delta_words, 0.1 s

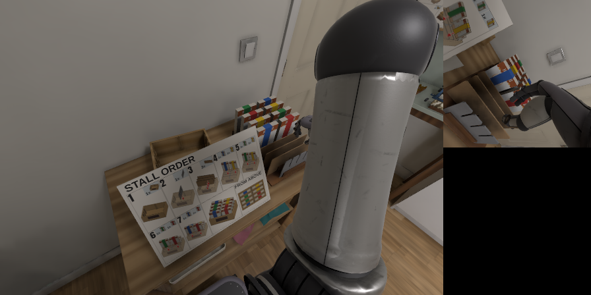R 273 435 428, 10 97 21, -50 -13 86, 26, tips 13 18 105, 20 56 106, 5 58 106, -8 34 56. Base. Head -29 49. Camera 649, 0 75 66, 100 0 0

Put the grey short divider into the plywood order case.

R right 9 down 45 near 4 tipaway 0 close 10t500507500i500497500m500495500r500500500 B500500500
